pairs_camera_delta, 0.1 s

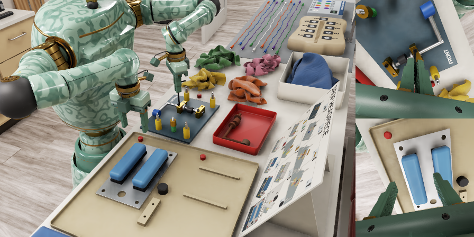R -132 22 1023, 6 82 57, 90 21 -39, 64. L 1 -112 1243, 6 81 58, -31 -54 78, 4. Base. Camera 737, -6 -82 -57

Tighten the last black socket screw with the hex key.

R: position x=+1 y=+0 z=+0 | L: position x=+0 y=+7 z=+5 rotation rx=+0.2 ry=-0.2 rz=-0.1 grip=-4 | base forward=+0 left=+0 turn_left=+0.0
